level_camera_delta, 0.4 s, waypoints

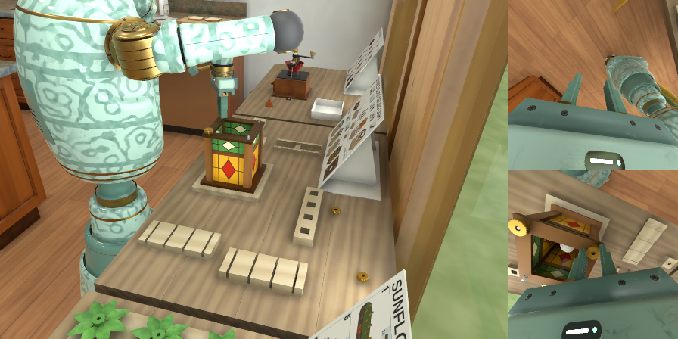R -87 468 1132, 0 100 0, -31 0 95, 23. L -393 426 1507, 1 100 1, 43 1 -90, 42. Base. Camera 1468, 1 51 86, 100 -3 0

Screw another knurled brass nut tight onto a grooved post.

R501499502500500500510 L500500500 B500500500
